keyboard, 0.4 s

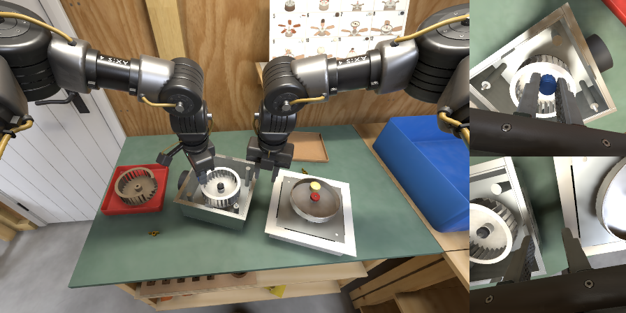R 88 481 374, 0 100 0, 96 1 -26, 36. L -97 484 374, 0 100 -1, -49 1 87, 21. Base. Head 0 47. Camera 648, 0 73 68, 100 0 0

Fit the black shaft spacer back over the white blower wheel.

R> d89 r4 s21 e27 L> d41 f24 w26 x21
